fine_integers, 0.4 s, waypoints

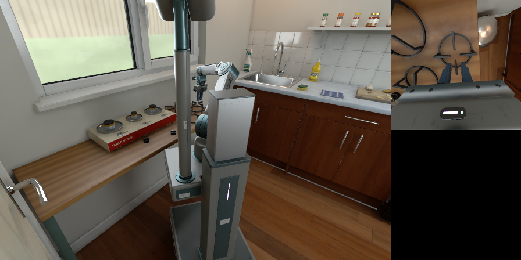R 683 -132 97, 8 6 -100, 51 -86 -1, 22. Base. Camera -702 273 605, 85 -23 -48, -26 -97 0
68314,-13189,9695,-29962,-8169,-1434,2239,0,0,0

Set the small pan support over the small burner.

67732,-13423,6106,-30005,-8164,-1449,2239,6,0,2
